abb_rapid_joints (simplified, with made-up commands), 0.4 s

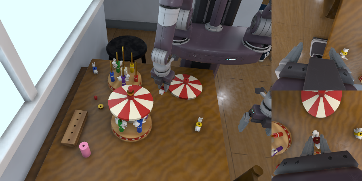R joints 13 12 39 116 8 27 4, 282 -227 121, -21 12 -97, 43 90 2, 24. L joints -6 30 27 90 0 33 6, 466 145 126, 0 0 -100, 0 -100 0, 94. Torso joints 706. Base. Camera 982 -248 829, -67 -11 -73, -16 99 0
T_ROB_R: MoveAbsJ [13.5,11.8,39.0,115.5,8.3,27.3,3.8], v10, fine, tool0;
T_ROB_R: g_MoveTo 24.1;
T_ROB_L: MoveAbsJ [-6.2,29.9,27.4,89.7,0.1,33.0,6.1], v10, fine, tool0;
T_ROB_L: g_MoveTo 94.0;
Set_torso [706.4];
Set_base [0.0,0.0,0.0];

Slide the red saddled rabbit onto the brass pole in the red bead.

T_ROB_R: MoveAbsJ [32.6,-0.3,33.1,124.2,-6.6,36.4,-11.1], v300, fine, tool0;
T_ROB_R: g_MoveTo 0.2;
T_ROB_L: MoveAbsJ [-6.2,30.0,27.4,89.7,0.0,33.0,6.2], v10, fine, tool0;
Set_base [0.0,0.1,0.0];
